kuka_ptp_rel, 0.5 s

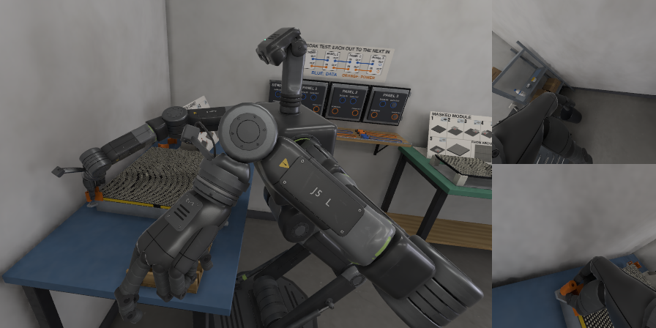R joints 90 7 -109 43 -120 82 -69, 679 -195 73, 7 -5 -100, 40 -91 7, 1, tips 15 34 124, 16 56 125, 6 45 63, -10 43 56, -22 42 51. L joints 136 92 -95 119 75 -101 50, 359 476 346, 0 0 -100, -86 -51 0, 95, tips 15 8 124, 24 -101 126, 7 -101 125, -10 -40 66, -22 -39 60. Torso joints 255. Base. Camera 339 729 651, -23 -87 -44, -97 23 7

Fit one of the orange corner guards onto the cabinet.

R: PTP_REL {A1 -1.47, A2 -0.51, A3 -0.15, A4 -1.36, A5 -0.18, A6 -1.40, A7 0.21}
R: GRIP(0.0)
L: GRIP(94.1)
